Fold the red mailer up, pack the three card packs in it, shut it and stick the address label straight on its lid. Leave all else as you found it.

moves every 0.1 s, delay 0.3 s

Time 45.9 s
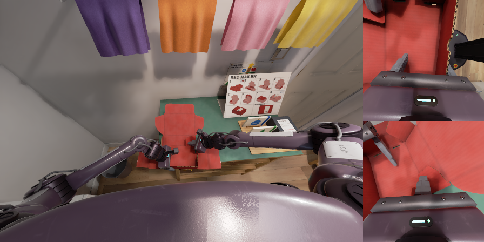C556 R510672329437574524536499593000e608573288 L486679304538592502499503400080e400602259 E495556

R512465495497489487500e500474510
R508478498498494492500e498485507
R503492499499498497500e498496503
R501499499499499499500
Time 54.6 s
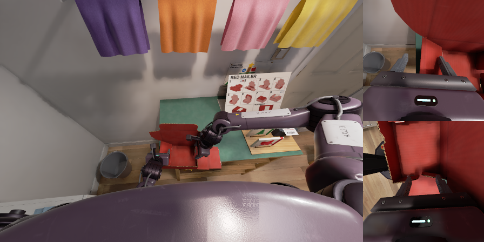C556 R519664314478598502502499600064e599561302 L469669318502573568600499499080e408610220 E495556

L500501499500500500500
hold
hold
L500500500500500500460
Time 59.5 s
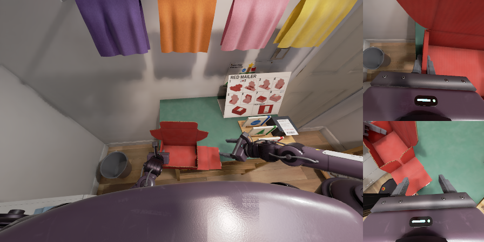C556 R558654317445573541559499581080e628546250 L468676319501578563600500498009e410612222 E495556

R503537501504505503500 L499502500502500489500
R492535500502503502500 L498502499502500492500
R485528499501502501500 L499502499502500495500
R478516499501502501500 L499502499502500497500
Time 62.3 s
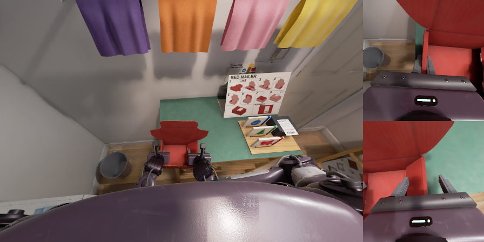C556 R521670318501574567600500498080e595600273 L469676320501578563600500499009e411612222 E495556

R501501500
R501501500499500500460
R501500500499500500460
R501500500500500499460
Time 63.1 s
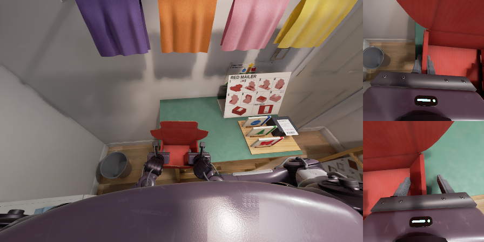C556 R521674318501577564600500499065e597599271 L469676319501578563600500499009e411612222 E495556

hold
hold
hold
R504501500
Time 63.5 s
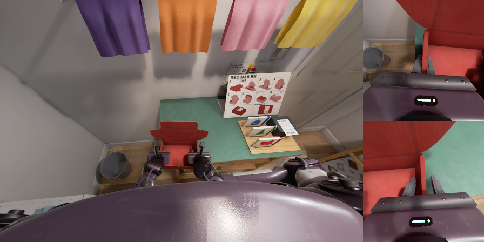C556 R521674318501577564600500499040e597599271 L469676319501578563600500498009e411612222 E495556

R502501499
R501500499
R498499499
R498498499500500499500
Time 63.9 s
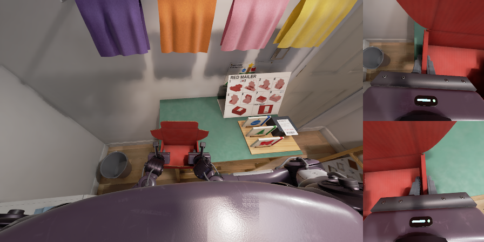C556 R521673319500577564600502499015e597599271 L469676319501578563600500499009e411612222 E495556

hold
R498499499
hold
hold
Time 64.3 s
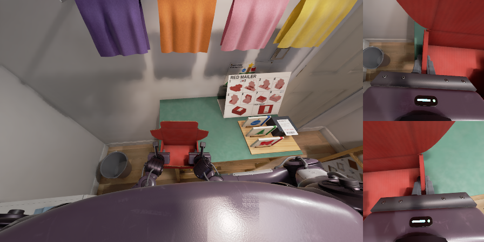C556 R521673318501576564600500498009e597599271 L469676319501578563600499499009e410612222 E495556

R498504499500500500509
R498508499
R498511499
R499515499
R498517499500500500509
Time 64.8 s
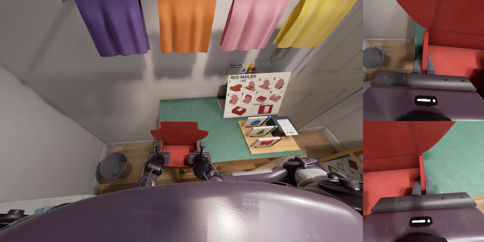C556 R521673319501576564600500498009e597600272 L469676319501578563600500499009e410612222 E495556

R499514499 L498506500
R499513500
hold
hold
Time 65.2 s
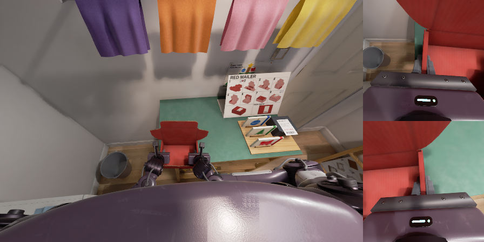C556 R521676319501578563600500498010e596600271 L469676320501578563600500499009e410612223 E495556

R500504500502500500505 L499501500502500500505
R501497501501500500500 L500496500501500500500
R500495510501498500500 L499494506501498500500
R499495519501497500500 L499494513500497500500
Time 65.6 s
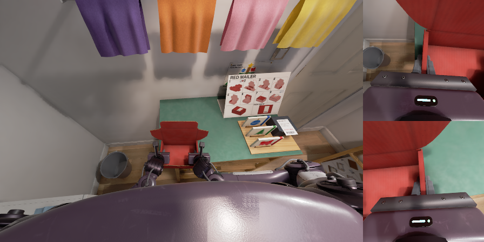C556 R521676318501579562600500498010e597600270 L469676320501578563600500499009e411612223 E495556

R499497523500497500500 L499496516499497499500
R498499525500497500500e501499501 L498498517500496499500
R498500526501497499500 L498499518500496500500
R498499524500497499500 L498498517500496500500
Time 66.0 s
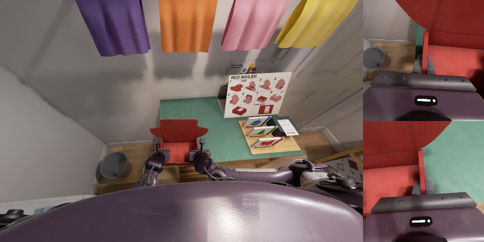C556 R521674323499579562600500502009e600599268 L469674323499578563600500502009e413613223 E495556

R499499514500498500500 L499499510
hold
hold
hold
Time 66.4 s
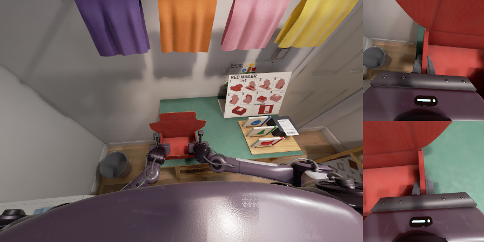C556 R520674334495579561600500507009e600599268 L468674331495578563600500508009e417615228 E495556

hold
hold
L499500499
L498499499
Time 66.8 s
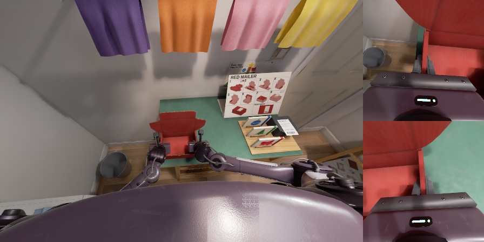C556 R520674334495579562600500507009e600599268 L468674331495578563600500508009e417615229 E495556

R500500499
hold
hold
hold
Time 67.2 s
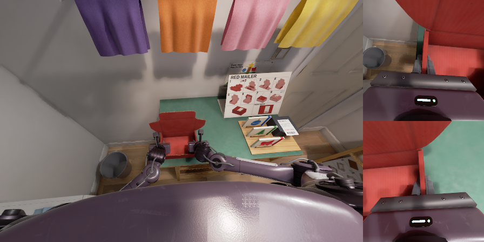C556 R520674334495579562600501507009e600599268 L468674331495578563600500508009e417615228 E495556

B500494500
B499484500
B499472500
B498462500
B497454500
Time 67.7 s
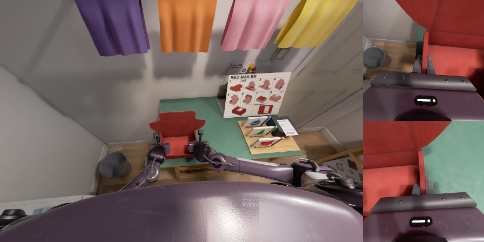C556 R521674334495579562600500507009e600599268 L468674331496578563600500508009e418615228 E495556

B497448499
B497444499
B497443500
B497444500
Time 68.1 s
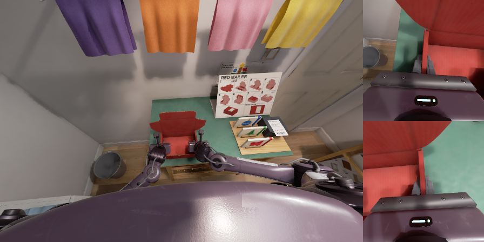C556 R521674334495579562600501507009e597599267 L468674331495578563600500508009e414615228 E495556

B498448500
B498454500
B498462500
B499472500
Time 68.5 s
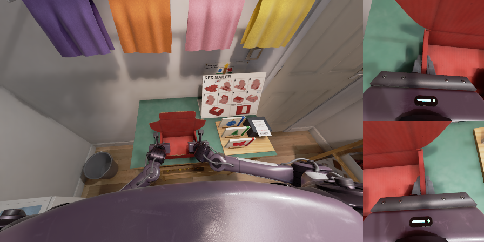C556 R520674334495579562600501507009e596599268 L467674331495578563600500508009e413615228 E495556

B499483500
hold
hold
hold
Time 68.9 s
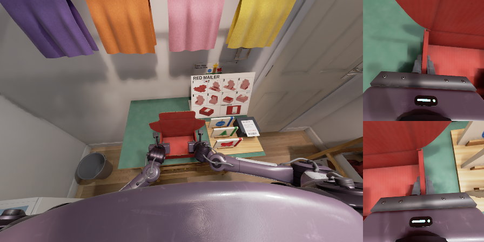C556 R519674334495579562600501507009e597599268 L466674331495578563600500508009e414615228 E495556

hold
hold
hold
hold
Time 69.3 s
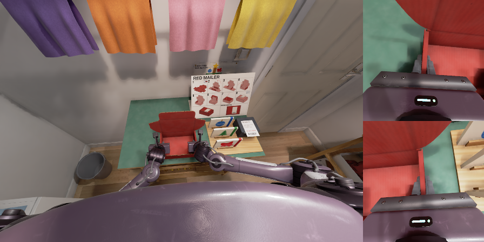C556 R520674334495579562600500507009e600599268 L468674331495578563600500508009e418615228 E495556

hold
hold
R499503499500500500531 L499503499500500500531
R500506499 L500506499
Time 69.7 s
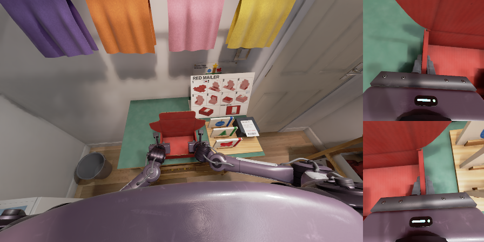C556 R520674334495579562600501507009e599599268 L467674331495578563600500508009e417615228 E495556

R500505499 L500505499
hold
hold
R500499498 L500499497
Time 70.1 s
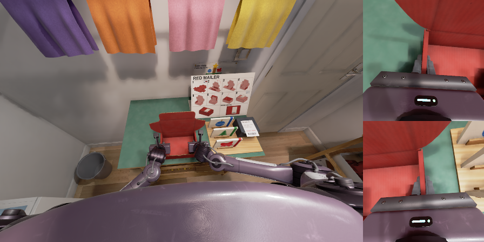C556 R520675334495579561600501507009e599599268 L468675331495578562600500508009e417615229 E495556

R501484492502500500500 L501484491
R502467486503499500500 L501466484502500500500
R504457483502498500500 L500457480503501500500
R505457484501497499500 L498458481503504500500
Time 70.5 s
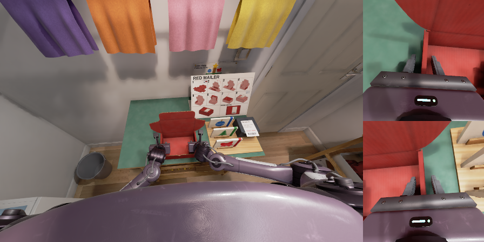C556 R520675334495579561600500507040e599599267 L467674330495578562600500508040e417615228 E495556

R508464489500492499500e522479491 L492465487504508499500
R510472495498487499500 L486473493505512499500
R512476497497485498500 L484477496506514499500
R514479497496484498500 L484479496506515498500e460465484
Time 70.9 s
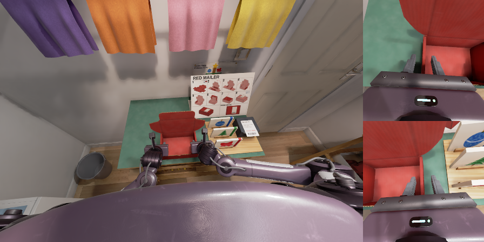C556 R522657327493578562599500512040e606593267 L467657323499576565600499503040e410612226 E495556

R515482498495484498500 L484481496506516498500
R516483498495483498500 L483480496507517498500
R517484498495482497500 L484480496507518497500
R518485497496482496500 L486481497506518497500
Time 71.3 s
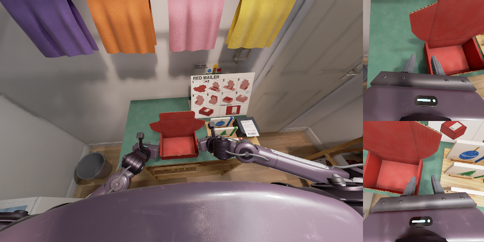C556 R528647327481581556594498534040e616583260 L460647322514570570598498482040e394600217 E495556

R519488498497482496500 L488481499506518496500
R519491499498482496500 L490482502507518495500
R518492500499482496500 L492483504507517495500
R518495499500482496500 L495483506507516494500
